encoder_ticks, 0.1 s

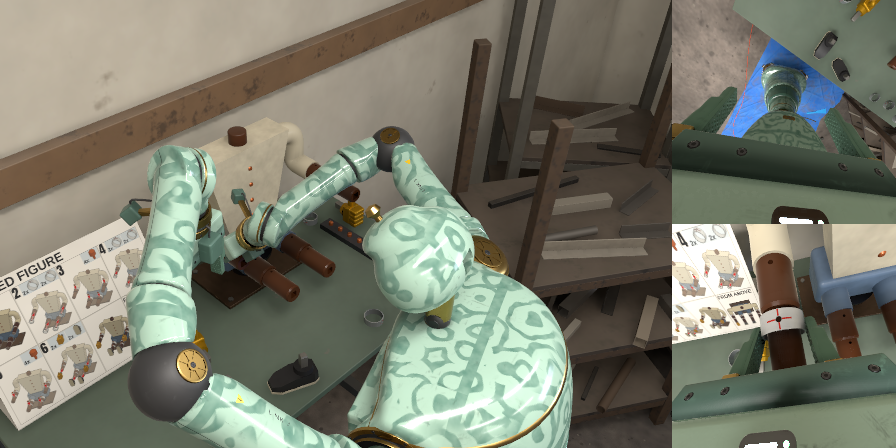R joints 117 43 -122 109 77 -81 -61, 581 -268 262, 65 -24 -72, -33 -94 1, 50. L joints 139 21 -96 83 -97 131 -162, 403 83 512, 0 0 -100, 0 -100 0, 110. Torso joints 392. Base. Camera -101 740 1268, 31 -73 -61, -91 -41 2
3381,2543,662,3289,2921,1126,1351,50,3626,2282,955,2996,940,3539,204,110,392,0,0,2048

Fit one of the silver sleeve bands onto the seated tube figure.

3378,2545,667,3273,2921,1140,1334,41,3626,2282,955,2996,940,3539,204,110,392,0,0,2048
